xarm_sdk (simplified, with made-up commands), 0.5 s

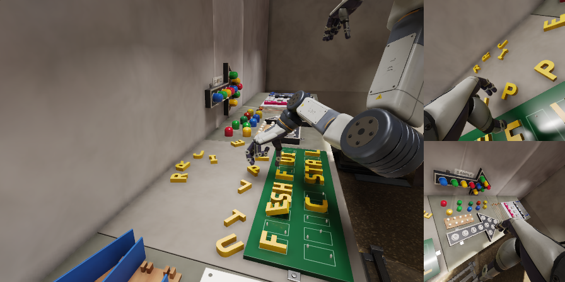R 516 58 461, 0 0 -100, 100 0 0, 96, tips 15 -12 123, 21 106 124, 4 106 125, -13 107 122, -28 104 102. L 327 436 62, -6 3 -100, -51 -86 0, 67, tips 15 -6 125, 23 -88 125, 6 -87 125, -10 -40 66, -22 -39 59. Base. Camera -345 784 413, 91 -22 -34, -25 -97 -3
right.set_servo_cartesian([516.0, 58.3, 461.0, 180.0, 0.0, 90.0])
right.set_gripper_position(850)
right.move_thumb(14.9, -12.0, 123.1)
right.move_index(21.1, 105.6, 124.2)
right.move_middle(3.9, 106.3, 125.3)
right.move_ring(-12.6, 106.7, 121.6)
right.move_little(-28.1, 104.4, 102.2)
left.set_servo_cartesian([327.4, 436.0, 62.2, 179.8, 4.0, -30.5])
left.set_gripper_position(592)
left.move_thumb(14.9, -5.5, 124.6)
left.move_index(23.4, -87.7, 125.2)
left.move_middle(6.0, -87.1, 125.1)
left.move_ring(-9.6, -40.4, 66.0)
left.move_little(-21.6, -39.0, 59.1)
base.move(0.0, 0.0, 0.0)

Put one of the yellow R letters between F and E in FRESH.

right.set_servo_cartesian([516.1, 58.5, 460.9, 180.0, 0.0, 90.0])
left.set_servo_cartesian([355.9, 561.6, 60.5, 180.0, 2.0, -27.9])
left.set_gripper_position(591)
left.move_thumb(15.0, -6.0, 124.5)
left.move_index(23.4, -87.5, 125.2)
left.move_middle(6.0, -87.3, 125.1)
left.move_little(-21.5, -39.1, 59.1)
